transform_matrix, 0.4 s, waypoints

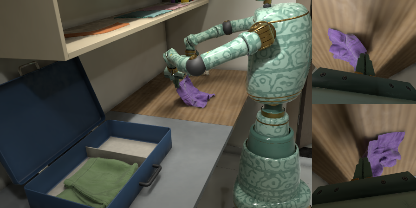R 531 -103 136, 3 24 -97, -100 -1 -4, 2. L 527 116 139, 4 -38 -92, 100 1 4, 2. Base. Camera -104 1672 748, 41 -82 -39, -91 -41 -9
right matrix: 0.015 -0.999 0.033 0.531 -0.970 -0.006 0.243 -0.103 -0.243 -0.035 -0.969 0.136; gripper: 0.002
left matrix: 0.006 0.999 0.043 0.527 0.923 0.011 -0.385 0.116 -0.385 0.042 -0.922 0.139; gripper: 0.002
base: 0.000 0.000 0.000

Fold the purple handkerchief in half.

right matrix: 0.041 -0.989 0.139 0.563 -0.969 -0.005 0.248 -0.103 -0.245 -0.145 -0.959 0.143; gripper: 0.000
left matrix: 0.048 0.988 0.144 0.560 0.925 0.011 -0.380 0.118 -0.378 0.152 -0.913 0.146; gripper: 0.000
